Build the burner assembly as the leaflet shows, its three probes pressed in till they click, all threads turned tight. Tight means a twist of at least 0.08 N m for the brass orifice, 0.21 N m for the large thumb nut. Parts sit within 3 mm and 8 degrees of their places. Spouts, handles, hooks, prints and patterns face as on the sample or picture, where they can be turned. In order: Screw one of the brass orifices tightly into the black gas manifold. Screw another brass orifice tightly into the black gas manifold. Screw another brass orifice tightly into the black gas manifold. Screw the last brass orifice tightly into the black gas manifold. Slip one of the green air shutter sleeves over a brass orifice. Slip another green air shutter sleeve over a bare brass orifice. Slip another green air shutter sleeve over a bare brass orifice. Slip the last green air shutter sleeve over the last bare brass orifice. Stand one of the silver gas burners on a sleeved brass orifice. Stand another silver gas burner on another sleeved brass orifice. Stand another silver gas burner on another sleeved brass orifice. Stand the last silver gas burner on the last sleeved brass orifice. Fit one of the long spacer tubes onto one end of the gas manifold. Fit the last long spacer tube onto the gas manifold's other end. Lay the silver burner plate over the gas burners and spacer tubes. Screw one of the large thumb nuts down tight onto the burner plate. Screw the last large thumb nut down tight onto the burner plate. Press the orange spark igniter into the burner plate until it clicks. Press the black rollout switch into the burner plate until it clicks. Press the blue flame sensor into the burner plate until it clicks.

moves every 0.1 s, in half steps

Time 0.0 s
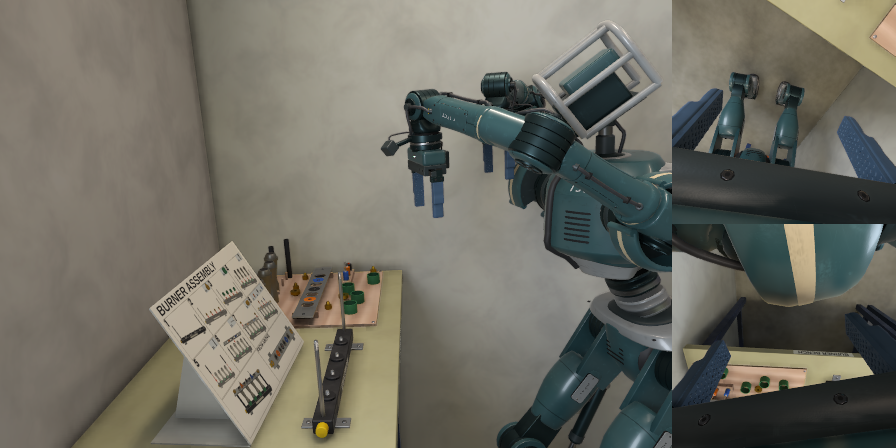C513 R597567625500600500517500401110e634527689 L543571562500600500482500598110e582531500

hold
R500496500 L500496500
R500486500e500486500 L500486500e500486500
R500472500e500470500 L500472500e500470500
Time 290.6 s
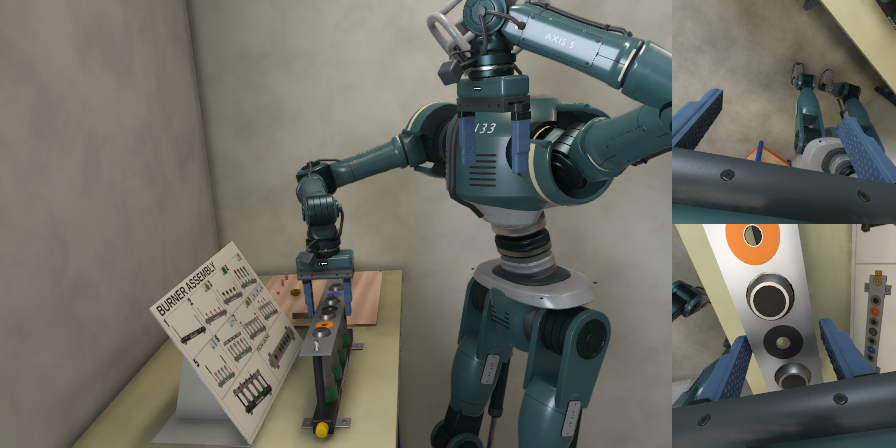C513 R488616543501600499401501512067e484559617 L556536474500600500460500592110e614515443

hold
hold
hold
R500484502
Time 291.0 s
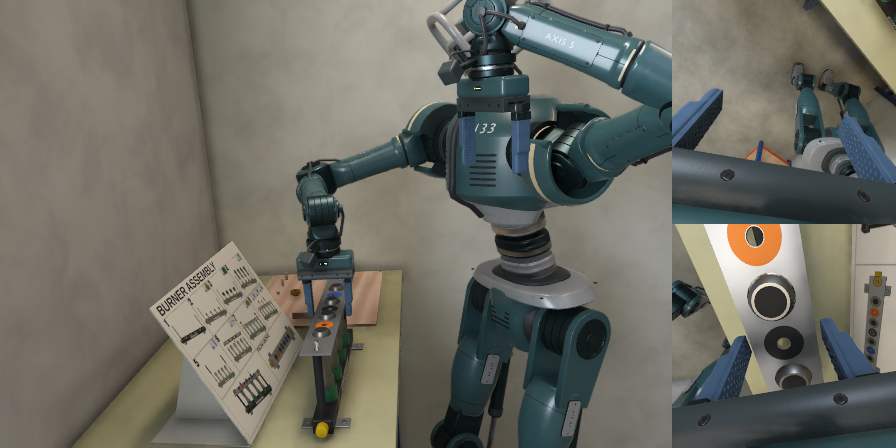C513 R488616542501600499401501512067e484559617 L556536474500600500460500592110e614515443

R500468508500496500479
R501462531500484500500
R504466558500470500500
R504474585500456500500
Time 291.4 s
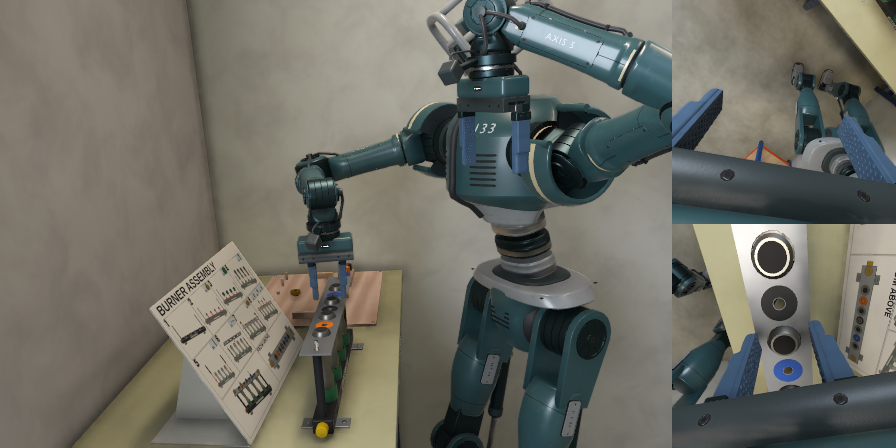C513 R488608551500600499400500496046e483556624 L556536474500600500460500592110e614515443

R503482599500448500500
R504488605500444500500
R505492608502444500500
R505496608502444500500
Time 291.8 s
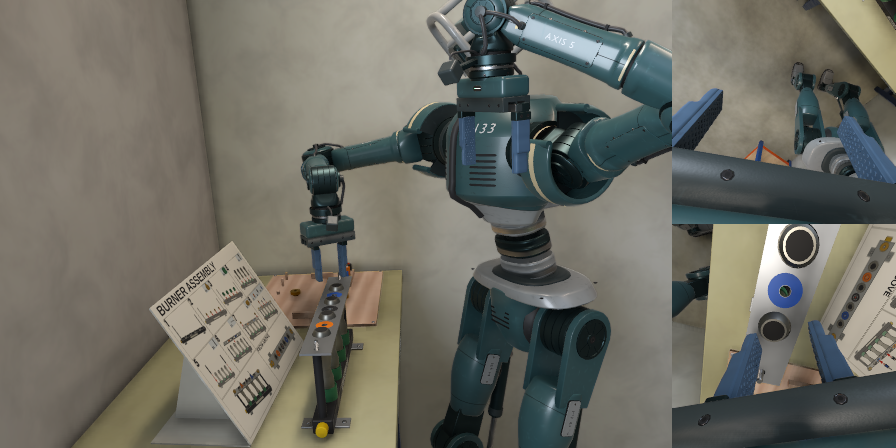C513 R490606574500600499410499457046e486552646 L556536474500600500460500592110e614515443

R505500610502444500500
R505506608500444500500
R506514606500444500500
R506524606502444500500
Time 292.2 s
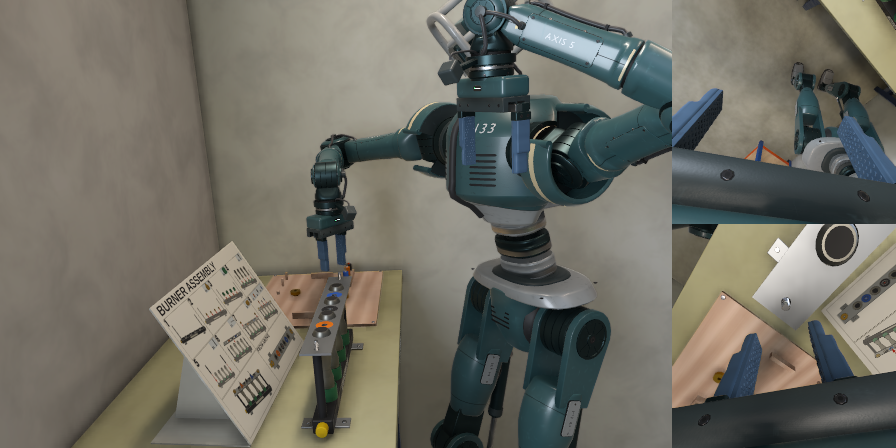C513 R491608597499600498435498424046e498549669 L556536474500600500460500592110e614515443

R504532603502444498500
R505540599502446498500
R505546597502448500500
R505550597502450500500
